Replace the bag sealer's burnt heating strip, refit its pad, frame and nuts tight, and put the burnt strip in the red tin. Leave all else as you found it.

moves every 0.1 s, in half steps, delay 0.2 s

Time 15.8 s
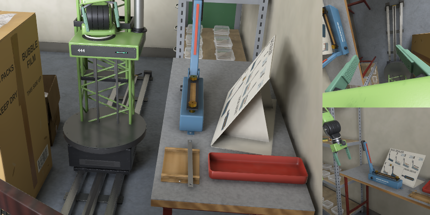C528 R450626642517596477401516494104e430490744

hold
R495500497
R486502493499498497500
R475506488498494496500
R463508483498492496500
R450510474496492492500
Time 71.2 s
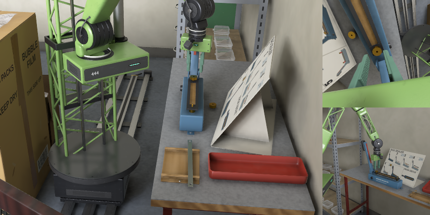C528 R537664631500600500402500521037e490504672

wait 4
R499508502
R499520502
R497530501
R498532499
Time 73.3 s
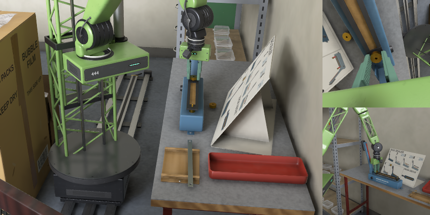C528 R537673631500600500402500521027e496508668

hold
hold
R500500500500466500500
R500500500500432500500
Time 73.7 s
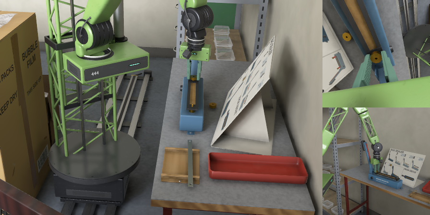C528 R537673631500600500402500521026e496508667

R500500500500420500500
R500500500500420500500
R500500500502426501500
R500500500502440501500
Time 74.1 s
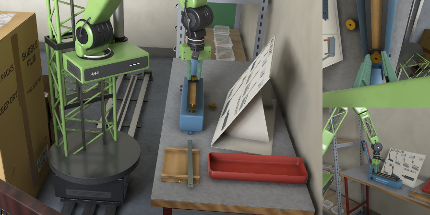C528 R537673631500600500406500467026e496508668

R500500500500460500510
R500500500500482500500
hold
hold
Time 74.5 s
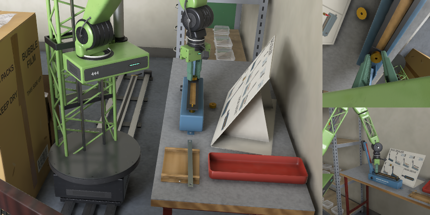C528 R537673631500600500421500439036e496508667

R500500500500516500500
R500500500500548500500
R500500500500572500500
R500500500500580500500
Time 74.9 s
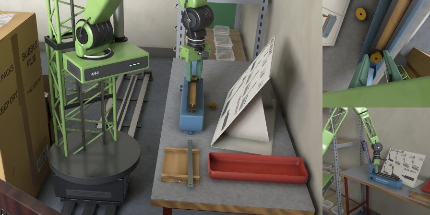C528 R537673631500600500412500453036e496508667

R500500500500580500500
R500500500500582500500
R500500500500582500500
R500500500499580502500
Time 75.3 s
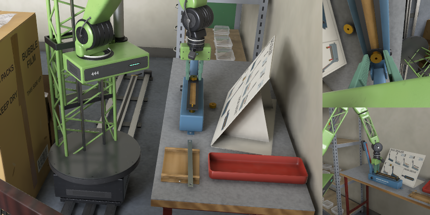C528 R537673631500600500401500512036e496508667

R500500500499580502500
R500500500500582500500
R500500500500582500500
R500500500500580500500
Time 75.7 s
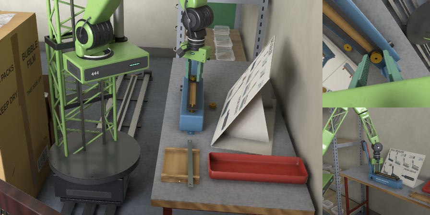C528 R537673631500600500421500561036e496508667

R500500500500580500500
R500500500500582500500
R500500500499582502500
R500500500499580502500
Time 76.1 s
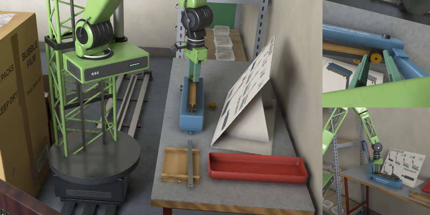C528 R537673631500600500479500598036e495508667

R500500500500580500500
R500500500500582500500
R500500500500582500500
R500500500500576500500
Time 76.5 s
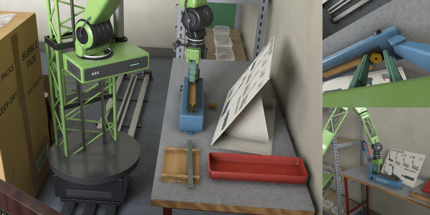C528 R537673631500600500539500592036e496508667

R500500500500566500500
R500500500500546500500
R500500500500522500500
hold
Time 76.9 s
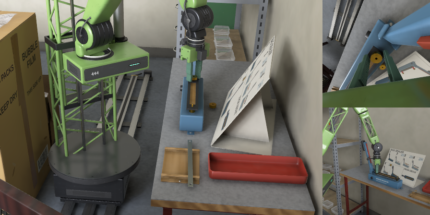C528 R537673631500600500578500563036e496508667

hold
R500500500500498500479
hold
R500500500500500500500
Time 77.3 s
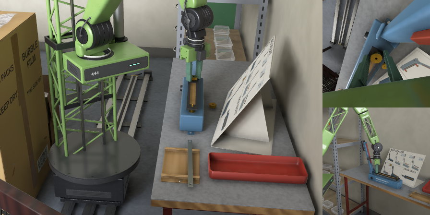C528 R537673631500600500579500561036e496508667

hold
hold
hold
R500500500500482500500
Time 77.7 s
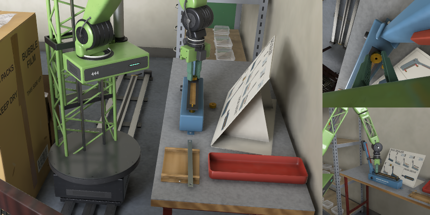C528 R537673631500600500579500561027e496508667

R500500500500448500500
R500500500500426500500
R500500500500420500500
R500500500500420500500
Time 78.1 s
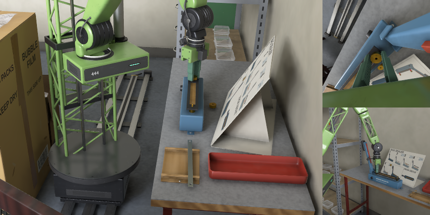C528 R537673631500600500561500579026e496508667

R500500500500418500500
R500500500501418498500
R500500500501418498500
R500500500500420500500
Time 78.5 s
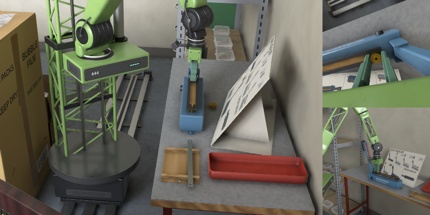C528 R537673631500600500504500600026e496508667

R500500500500420500500
R500500500500418500500
R500500500500418500500
R500500500500418500500
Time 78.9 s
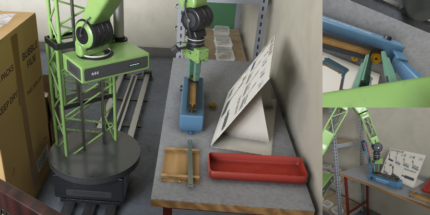C528 R537673631500600500446500584026e496508667

R500500500500418500500
R500500500500420500500
R500500500500420500500
R500500500500418500500
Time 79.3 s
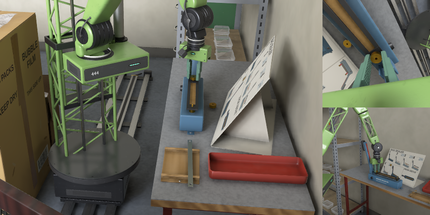C528 R537673631500600500404500530026e496508667

R500500500500418500500
R500500500500420500500
R500500500502426501500
R500500500502434501510
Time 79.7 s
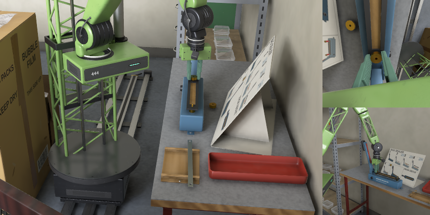C528 R537673631500600500403500476026e496508667

R500500500500454500500
hold
R500500500500496500500
hold
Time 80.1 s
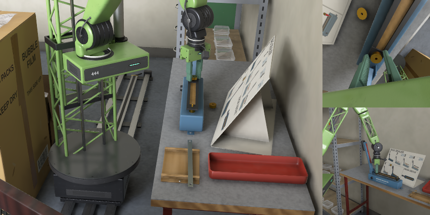C528 R537673631500600500421500439037e496508667

R500500500500522500500
R500500500500556500500
R500500500500576500500
R500500500500580500500
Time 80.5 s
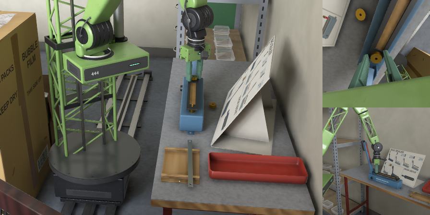C528 R537673631500600500414500449037e496508667

R500500500500580500500
R500500500500582500500
R500500500500582500500
R500500500500582500500
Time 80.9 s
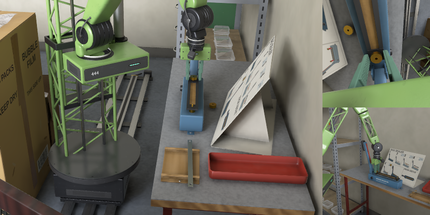C528 R537673631500600500400500507037e496508667

R500500500500580500500
R500500500500580500500
R500500500499582502500
R500500500499582502500
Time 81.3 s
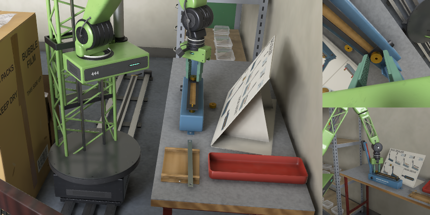C528 R537673631500600500423500564037e495508667

R500500500500580500500
R500500500500580500500
R500500500500582500500
R500500500500582500500
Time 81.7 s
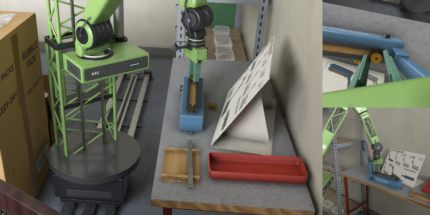C528 R537673631500600500482500598037e496508667

R499498502500580500500
R502500501500580500500
R500500500500580500500
R500500500500574500500
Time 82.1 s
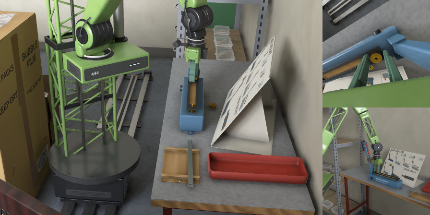C528 R537673631500600500535500594037e495508667

R500500500500566500500
R500500500500542500500
R500500500500516500500
hold
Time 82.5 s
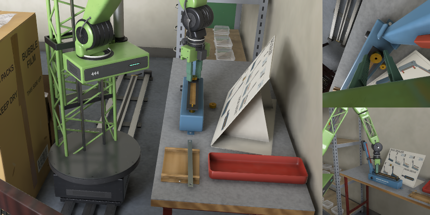C528 R537673631500600500578500562037e496508667

hold
R500500500500500500479
hold
hold
hold
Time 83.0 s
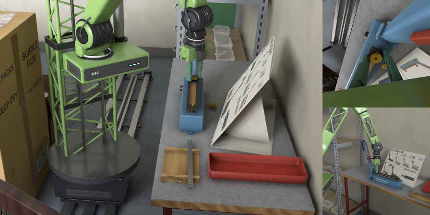C528 R537673631500600500579500561033e495508667

hold
hold
R500500500500498500500
R500500500500476500500
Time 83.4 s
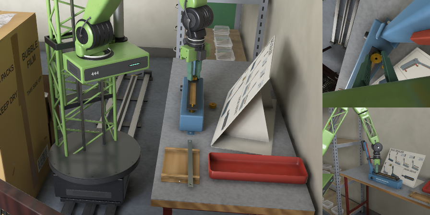C528 R537673631500600500579500561027e496508667

R500500500500442500500
R500500500500424500500
R500500500500420500500
R500500500500418500500
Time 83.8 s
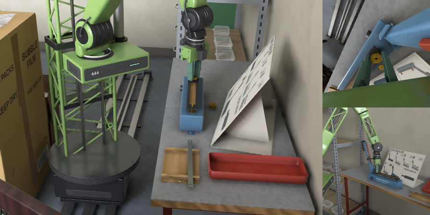C528 R537673631500600500559500581027e496508667

R500500500500418500500
R500500500500418500500
R500500500500418500500
R500500500500420500500
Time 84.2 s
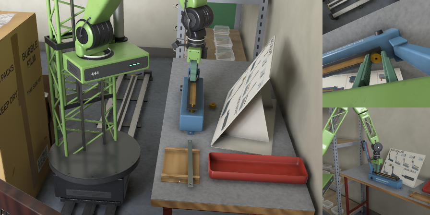C528 R537673631500600500509500600027e496508668

R500500500502420501500
R500500500502418501500
R500500500501418498500
R500500500503418499500
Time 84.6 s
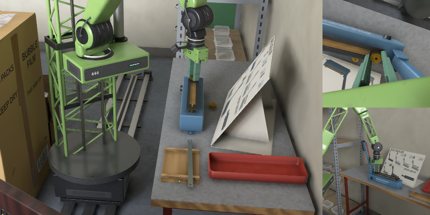C528 R537673631500600500450500586027e496508668

R500500500502420501500
R500500500500420500500
R500500500500418500500
R500500500500418500500
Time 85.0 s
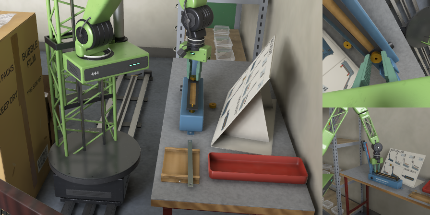C528 R537673631500600500409500541027e495508667

R500500500500420500500
R500500500500420500500
R500500500500426500500
R500500500500436500510
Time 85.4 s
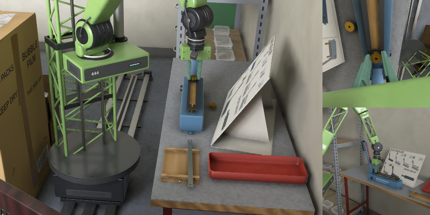C528 R537673631500600500402500481027e495508667

R500500500500460500509
hold
hold
R500500500500502500500
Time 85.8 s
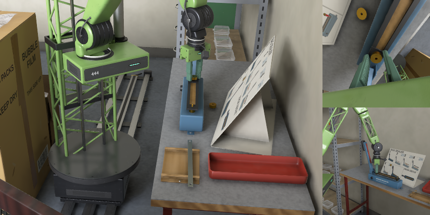C528 R537673631500600500420500439037e496508667

R500500500500528500500
R500500500500560500500
R500500500500578500500
R500500500500582500500
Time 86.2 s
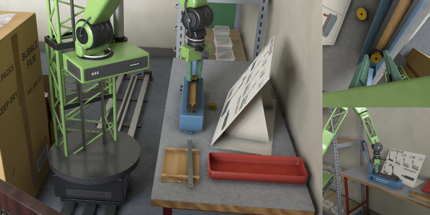C528 R537673631500600500413500451036e496508667

R500500500500582500500
R500500500500580500500
R500500500500580500500
R500500500500582500500
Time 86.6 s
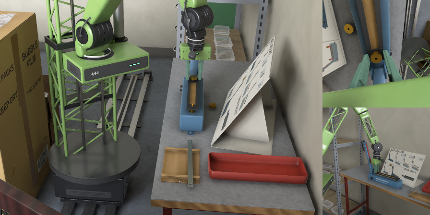C528 R537673631500600500401500511036e495508667

R500500500499582502500
R500500500499580502500
R500500500500580500500
R500500500500582500500
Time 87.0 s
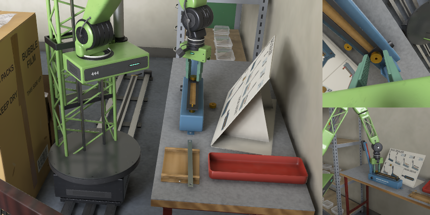C528 R537673631500600500425500566036e496508668

R500500500500582500500
R500500500500580500500
R500500500500580500500
R500500500500582500500
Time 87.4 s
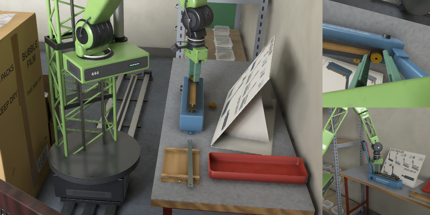C528 R537673631500600500470500595036e496508667

R500500500500582500500
R500500500500580500500
R502500501500580500500
R500500500500572500500
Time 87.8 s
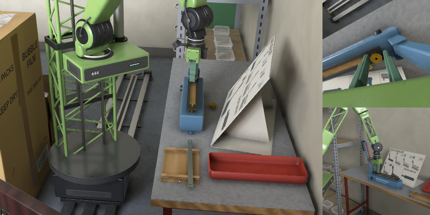C528 R537673631500600500531500595036e495508667

R500500500500560500500
R500500500500538500500
hold
hold
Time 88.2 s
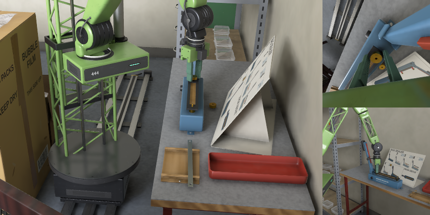C528 R537673631500600500575500566036e495508667

R500500500500500500479
hold
hold
hold
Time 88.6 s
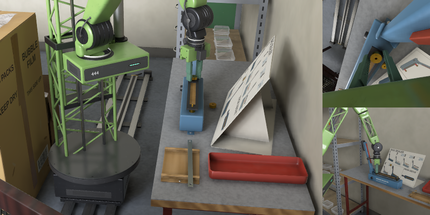C528 R537673631500600500580500561033e495508667

hold
hold
R500500500500496500500
R500500500500468500500
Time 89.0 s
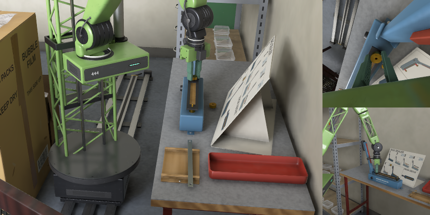C528 R537673631500600500579500561027e495508667

R500500500500436500500
R500500500500422500500
R500500500500420500500
R500498500500418500500
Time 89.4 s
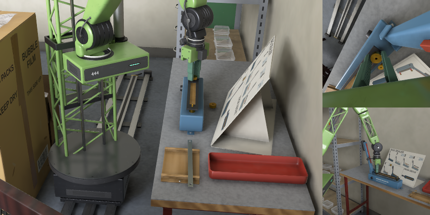C528 R537673631500600500562500578026e495508667

R500498500500418500500
R500500500500418500500
R500500500500420500500
R500500500500420500500
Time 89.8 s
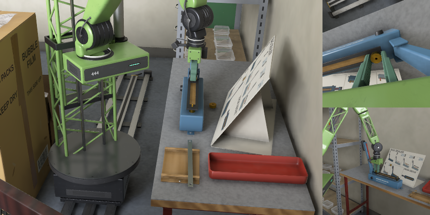C528 R537673631500600500506500600026e495508667

R500498500500418500500
R500498500500418500500
R500500500500418500500
R500500500500418500500
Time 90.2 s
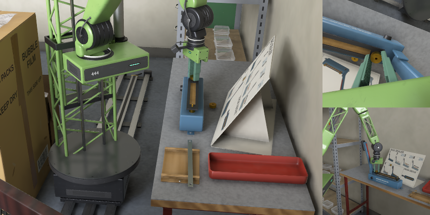C528 R537673631500600500440500580026e495508668

R500500500502420501500
R500500500502420501500
R500498500500418500500
R500500500500418500500
